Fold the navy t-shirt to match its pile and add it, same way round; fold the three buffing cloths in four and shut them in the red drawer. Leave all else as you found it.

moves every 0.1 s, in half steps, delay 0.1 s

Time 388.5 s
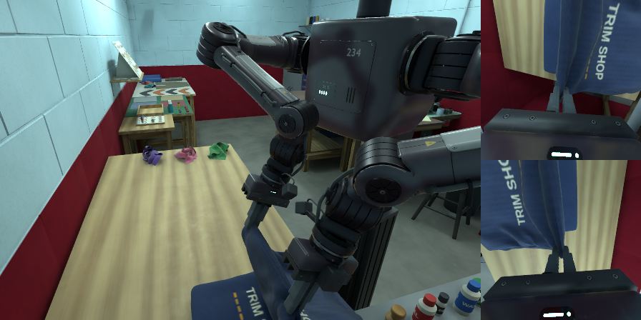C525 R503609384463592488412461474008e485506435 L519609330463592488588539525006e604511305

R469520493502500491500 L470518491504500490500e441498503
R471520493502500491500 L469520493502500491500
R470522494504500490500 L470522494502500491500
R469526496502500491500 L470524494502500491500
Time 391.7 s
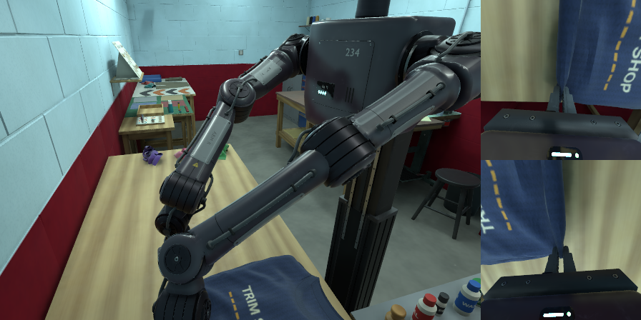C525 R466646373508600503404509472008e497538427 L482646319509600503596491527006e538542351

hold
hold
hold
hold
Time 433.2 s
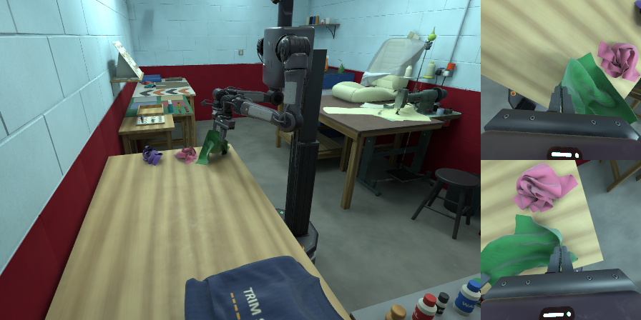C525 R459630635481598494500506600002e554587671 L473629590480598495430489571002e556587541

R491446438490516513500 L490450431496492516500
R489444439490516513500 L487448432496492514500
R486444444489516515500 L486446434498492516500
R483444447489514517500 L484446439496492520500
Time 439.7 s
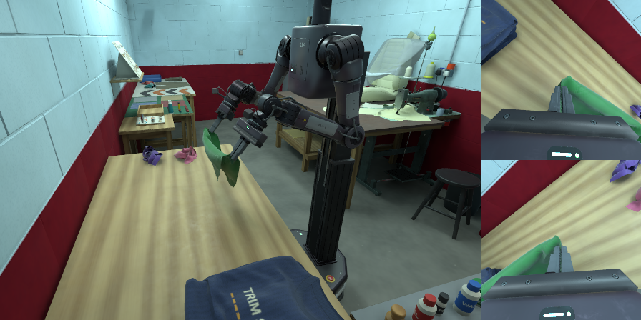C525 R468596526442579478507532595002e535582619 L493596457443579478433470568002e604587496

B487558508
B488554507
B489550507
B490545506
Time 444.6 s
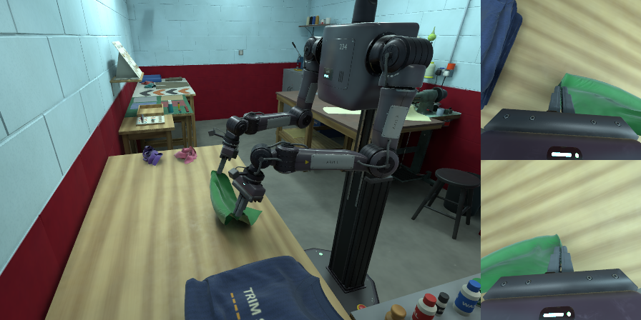C525 R475635505466593489500512599002e571587561 L495636433466593490447490584002e606587439

R473542492504494493500 L474540493499506493500
R473542492504494493500 L474542493501506494500
R473542492504494493500 L474542493501506494500
R473542495504492493500 L474540493500506491500
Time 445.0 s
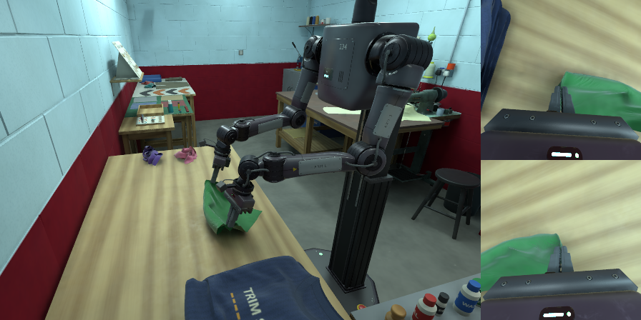C525 R468645503471595491496508600002e562586556 L488646431471595492450492586002e596586439

R474542493504492493500 L474540493500506491500
R474544493503494495500 L475540491499506493500
R474542493505494496500 L477538492501506494500
R481534494505496496500 L482532495500504496500
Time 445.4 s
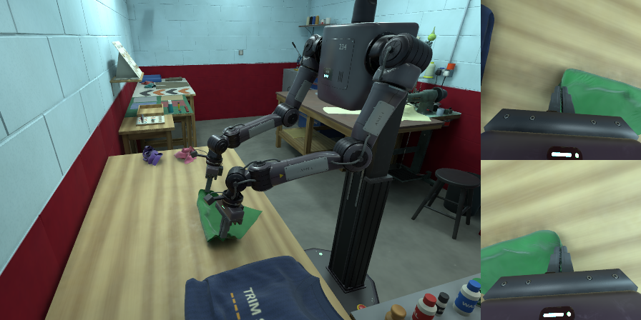C525 R462655502477597492492506599002e553582550 L482656429477597493454495589002e585582438

R487524495502496496500 L486526497500504496500
R492516498502496496500 L493516496
R496508500 L496506498499502497500
hold
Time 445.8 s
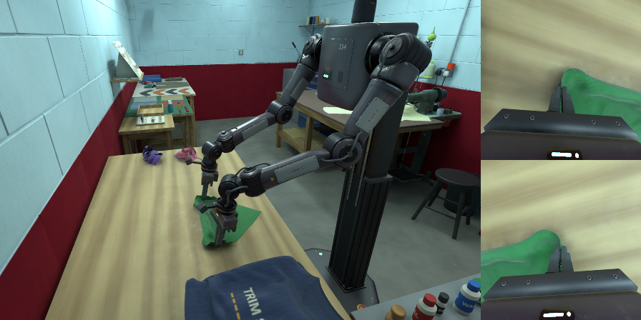C525 R458661500480598494489504599002e545577546 L479661429480598494456496590002e577578438

L502498501
hold
hold
hold
hold
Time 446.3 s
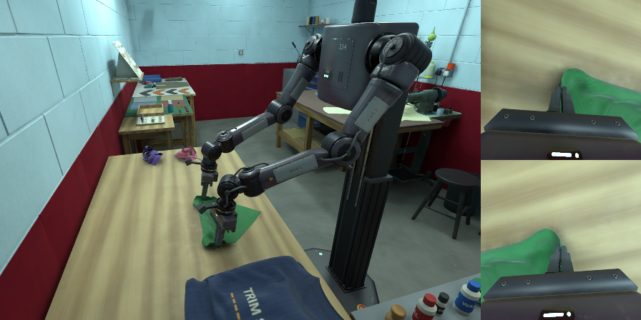C525 R458661500480598494489504599002e544577545 L479661429481598494456497590002e575577438

R501498503
hold
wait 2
R504496502500500500526
hold
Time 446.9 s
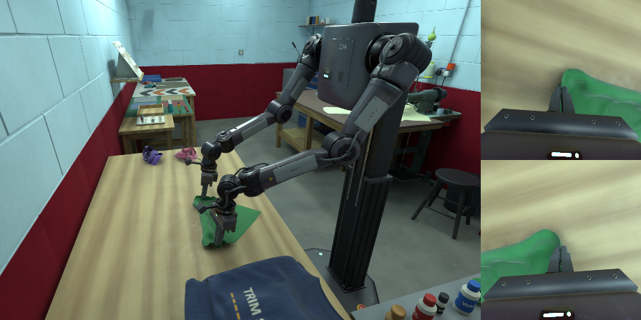C525 R458661501480598494489504599002e544576545 L479661429481598494456497590002e575577438

hold
hold
hold
hold
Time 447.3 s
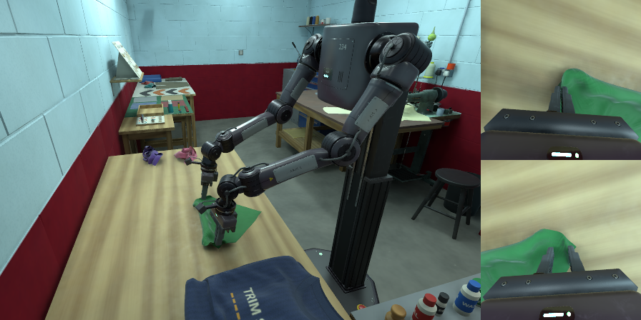C525 R458661501480598494489504599028e544577545 L479661429481598494456497590002e575577438

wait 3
R501496503
R502494505
R502490505500502500500
R503482506498504499500
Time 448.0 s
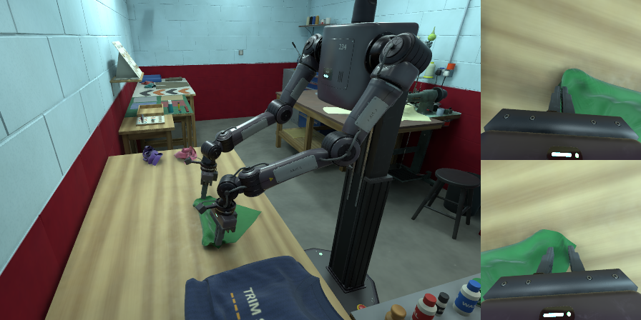C525 R458660501480598494489504599028e544577546 L479661429481598494456497590002e575577438

R504466509499506497500
R508456511500508496500
R508450511499508497500
R513456509499512497500
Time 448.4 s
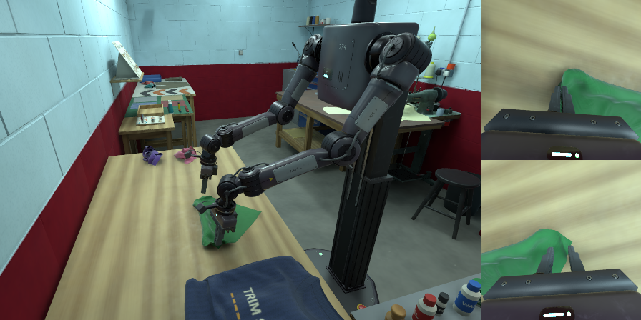C525 R458653503482598494494505600028e547578547 L479661429481598494456497590002e575577438

R517468507498518495500
R526480498499526493500
R537486491499532493500
R549488481497534494500
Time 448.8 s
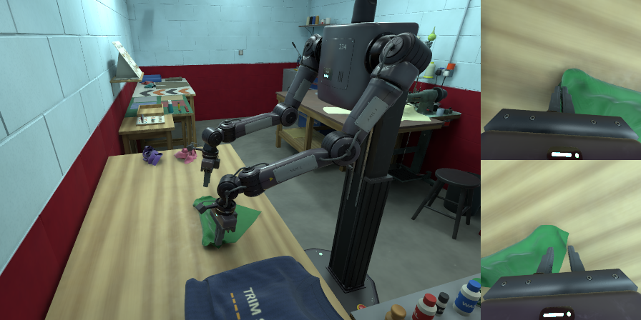C525 R463647504485599496510505599028e551580547 L479661429481598494456497590002e575577438

R559490475497534494500
R566492470499534493500
R568492467499534493500
R568494467499536493500
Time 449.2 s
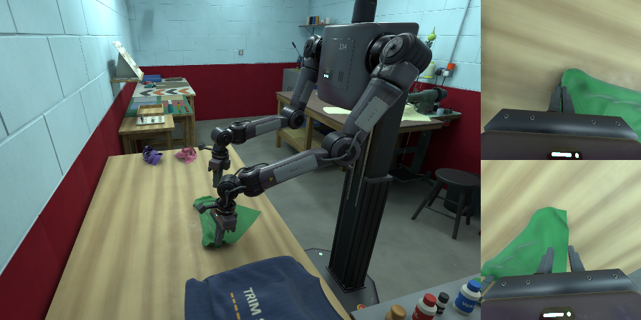C525 R476645498490599498536506593028e559584546 L479661429481598494456497590002e575577438

R567496468498536492500
R562496470497534494500
R557498472498532495500
R552500476500532496500
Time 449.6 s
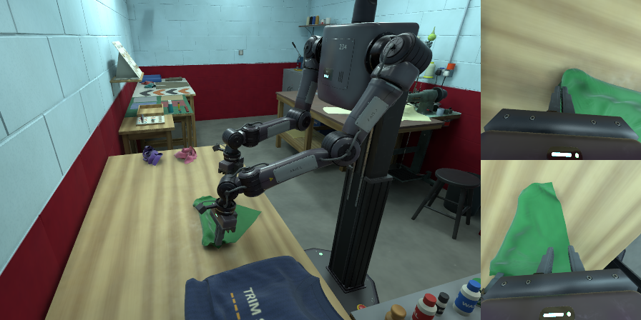C525 R489644491494600498560505580028e566585545 L479661428481598494456497590002e575577438

R548504479500532496500
R546508479499530497500
R546512479499530497500
R545514481501530498500
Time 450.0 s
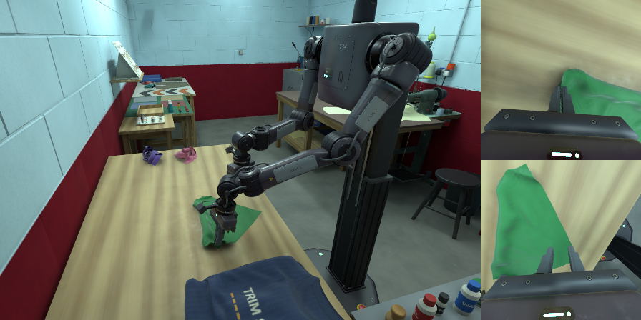C525 R500646485497600499577503563028e569586545 L479661428481598494456497590002e575577438

R543516480501530498500
R540520481499530497500
R539522483499530497500
R536520483499526497500
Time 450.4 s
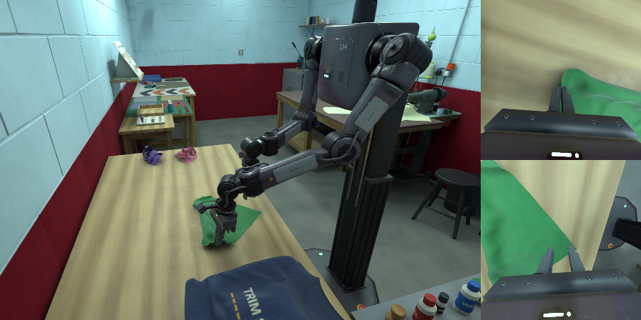C525 R509650481498600500590502543028e573586544 L479661428481598494456497590002e575577438

R528518486501522498500
R521514491501516498500
R512508495498510499500e504500497
R507504499
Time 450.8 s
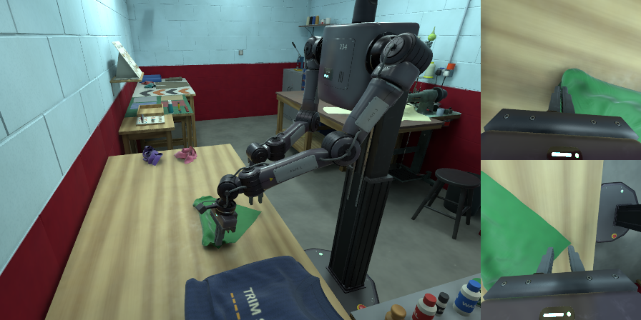C525 R514654478500600500596500529028e575586541 L479661428481598494456497590002e575577438

R504500502500502500500
hold
hold
hold
hold
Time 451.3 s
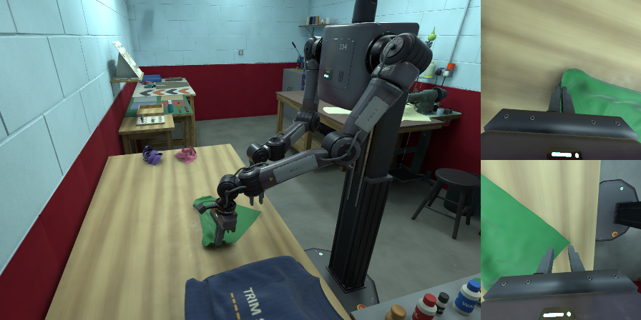C525 R515654478500600500596500528028e575586542 L479661428481598494456497590002e575577438

hold
Re497500505
R502504501
R503514504
R503524504
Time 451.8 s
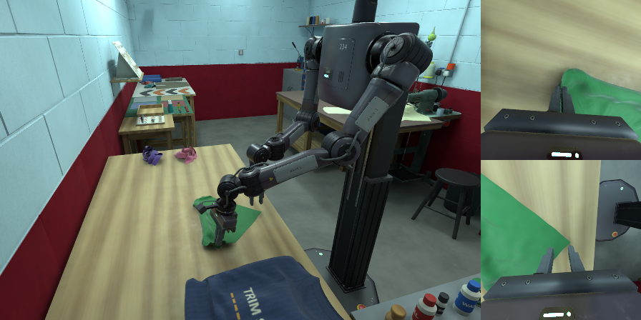C525 R515655477500600500596500528028e575586543 L479661428481598494456497590002e575577438

R503534504
R504536502e497498494
R504532502e495500497
R500522504e495500497
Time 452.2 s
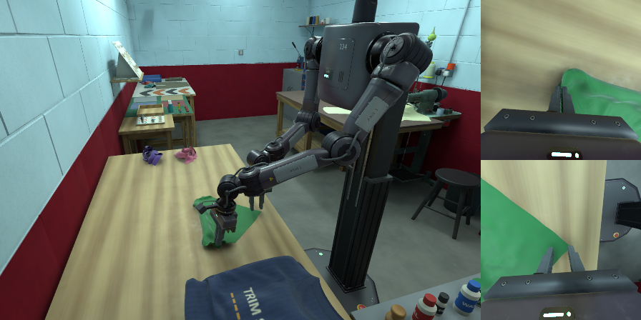C525 R515662478500600500596500528028e576586541 L479661428481598494456497590002e575577438

R501510503
hold
hold
hold
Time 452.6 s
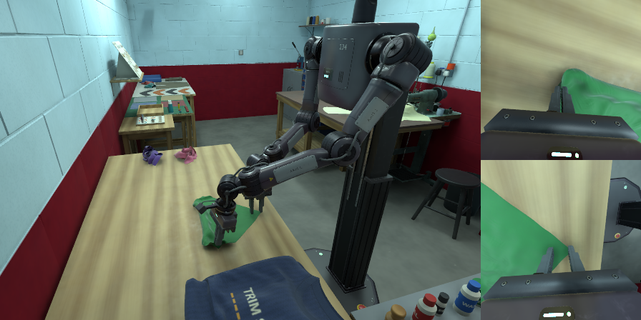C525 R515665478500600500596500528028e575586541 L479661428480598494456497590002e575577438

R502500501
R502502501
R502502501
R502502501
R501504503
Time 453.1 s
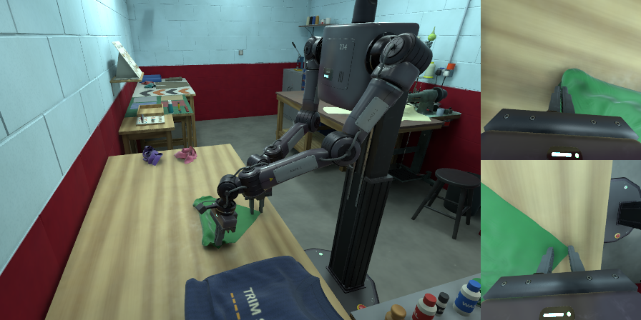C525 R515665478500600500596500528028e575586541 L479661428481598494456497590002e575577438

R501506503
hold
hold
hold
R501504503500500500490
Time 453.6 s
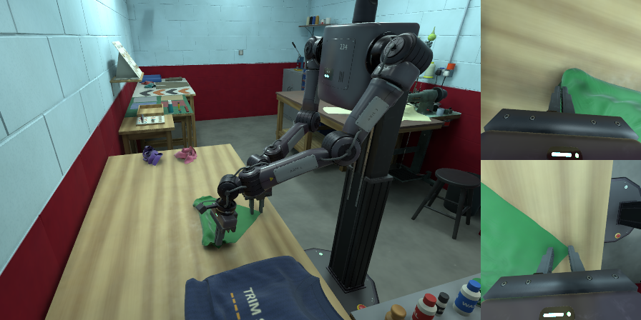C525 R515665478500600500596500528028e575586541 L479661428481598494456497590002e575577438

R501504503500500500490
R501504503500500500490
R503504504500500500490
hold
hold
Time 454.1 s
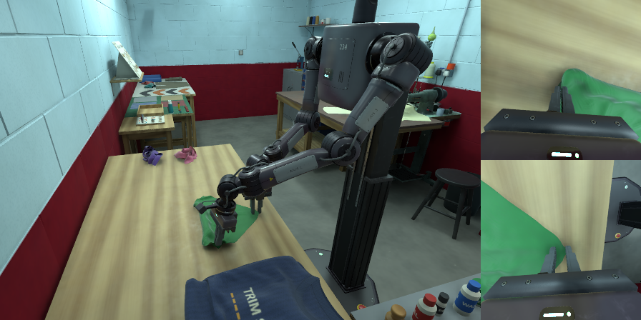C525 R515665478500600500596500528018e575586541 L479661429481598494456497590002e575577438

R503504504500500500494
hold
hold
R503506504
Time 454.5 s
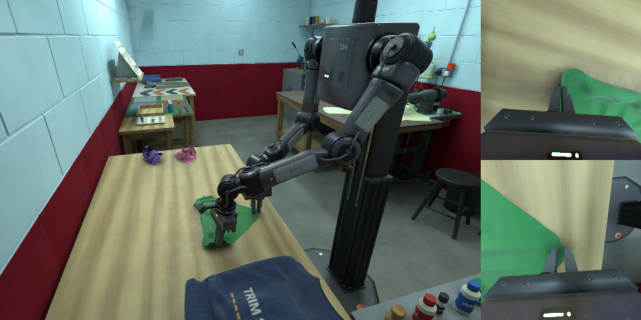C525 R515665478500600500596500528012e575586541 L479661428481598494456497590002e575577438

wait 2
R503500504
R503502504500500500494
R503504504500500500494
R504504505500500500494
hold
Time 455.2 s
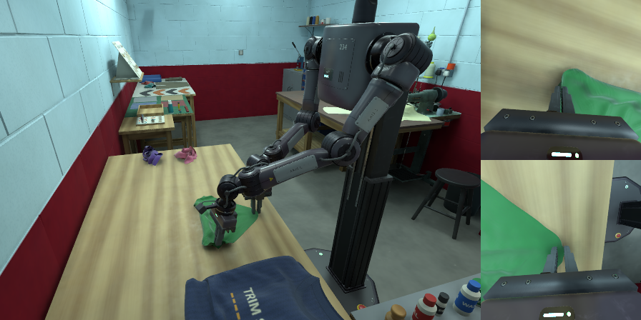C525 R515665478500600500596500528012e575586541 L479661428481598494456497590002e575577438

hold
R503504504500500500495
hold
L502498501
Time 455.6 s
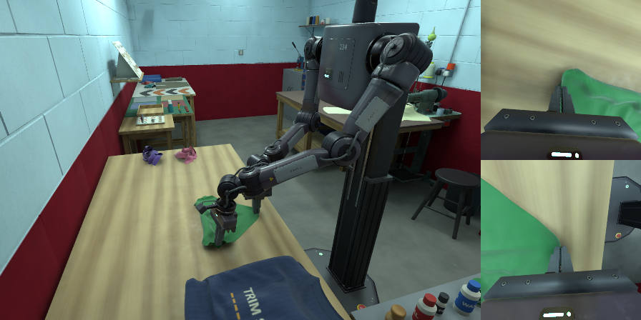C525 R515665478499600499596501528001e575586541 L479661429481598494456497590002e575577438

hold
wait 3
R502496505502498501500 L504492502499500502500
R499488506502496501500 L506484501499498502500
R492472507500492504500 L511474501501496503500
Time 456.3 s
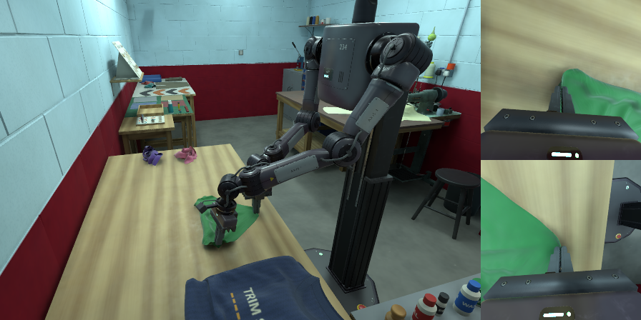C525 R515665478499600500596501529001e575587541 L479660429480598494456497590002e576577438

R487456507499488506500 L513462500500494504500
R483442511498486508500 L517448502500490504500
R477434513499482511500 L519440503500488504500
R474430513498480512500 L519436506502488505500
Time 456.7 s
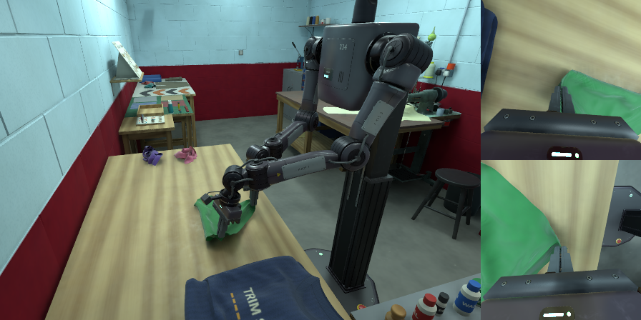C525 R511655480494600498592506538001e575587546 L482651429477597493451495587002e583581439

R472430514498480512500 L519436506502488505500
R471432516500480516500 L519434508500488509500
R468434517501478519500 L517434507500486512500
R469436519501478519500 L517434507501486514500
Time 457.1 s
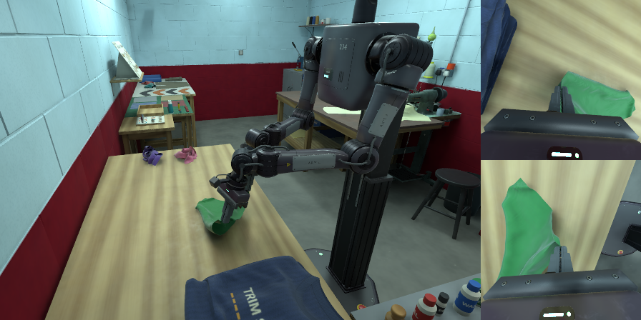C525 R504639483483598496584517552001e572588553 L486637430472596491443491582002e591584440

R469438519500478521500 L517432507500486516500
R468440521500478521500 L516432509501484514500
R466438520500478521500 L515434510501486514500
R467436518500478521500 L516434509500486516500
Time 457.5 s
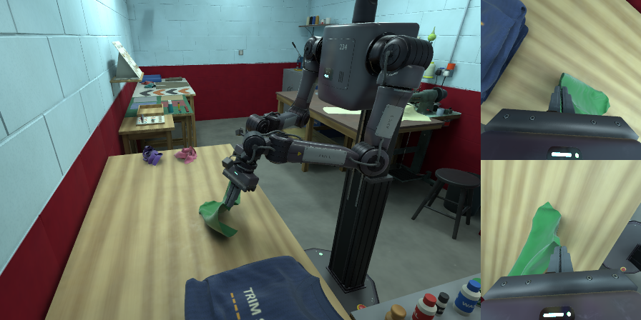C525 R497626487469595492571528565001e569587562 L489622431462592489436483575002e599586440

R470436518501478519500 L517432507500486516500
R473434517503480520500 L518434510502488517500
R473430515504482523500 L517434511502488517500
R476428514505482523500 L518434512501490519500
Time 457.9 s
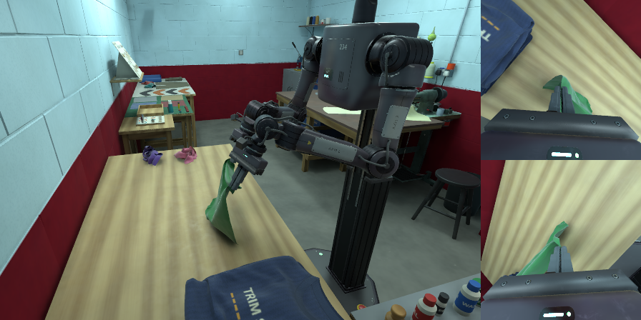C525 R490611491456589488554537576001e566586568 L493608433452587485432474568002e605587437

R476428514505482523500 L517432514499492518500
R477426513504482523500 L516434513499492518500
R481426510504484523500 L516436513501492519500
R485436507505486521500 L515446510501494514500
